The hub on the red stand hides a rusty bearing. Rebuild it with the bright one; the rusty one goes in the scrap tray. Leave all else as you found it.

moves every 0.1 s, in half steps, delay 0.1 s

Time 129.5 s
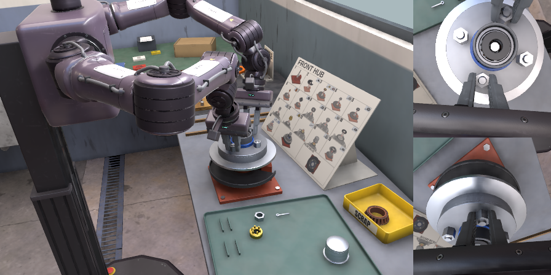C530 R508641472512594532406500535018e478559382 L523640492488594468406500535018e476552560

R499506497 L500506500e498498504
R499506497 L500506500
R499506497 L502506501
R499506497 L502506501
R499506497 L500506500
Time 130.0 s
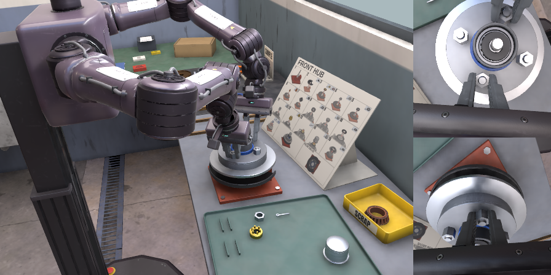C530 R508646472512594532406500535018e478561382 L523646492488594468406500535018e476553560

R499504497 L500504500
R499496497 L501496498
L501496498
hold
hold
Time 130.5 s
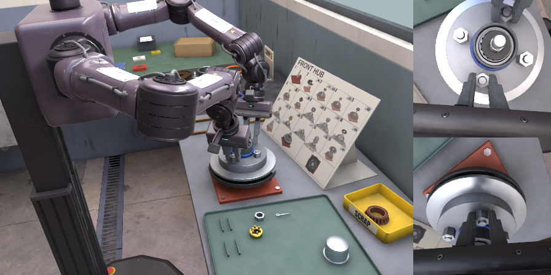C530 R508648472512594532406500535018e479562382 L523648492488594468406500535018e477555559

R499508497502500501516 L499508497497500501516
hold
hold
hold
R501506498
